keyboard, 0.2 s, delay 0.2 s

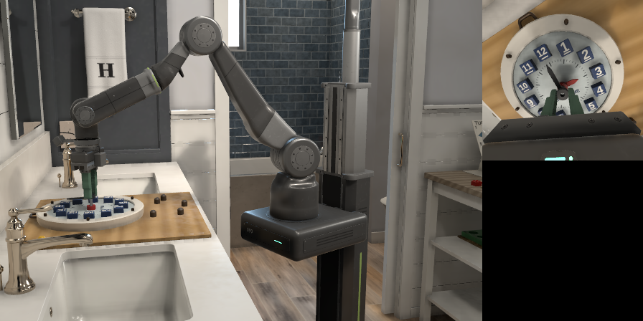R -418 335 1380, 1 100 0, 17 0 99, 21. Base. Camera 1315, 0 17 98, 100 0 0

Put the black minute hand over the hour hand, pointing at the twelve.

> f8 x21
